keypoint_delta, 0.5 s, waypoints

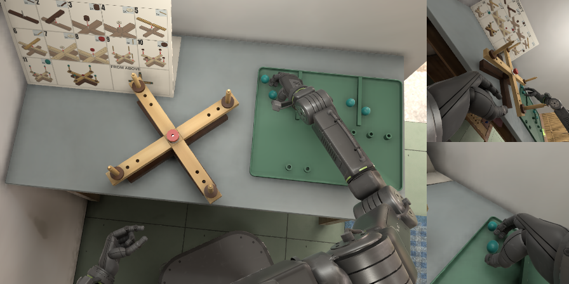R 167 1102 422, -34 94 0, 2 0 100, 41, tips 12 13 104, 20 66 106, 5 66 105, -8 34 56, -17 33 50. L -175 1023 33, 91 -1 41, 37 -41 -83, 8, tips 12 -25 105, 13 -54 106, 6 -37 62, -8 -33 55, -18 -33 50. Base. Camera 1130, 0 97 25, 100 0 0

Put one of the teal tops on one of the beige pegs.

R500509500500501495500501504t500500500m500500500r500501500l500500500 L500500500502498496498502504t500500500i499500500m500500500r500500500l500500500 B500500500
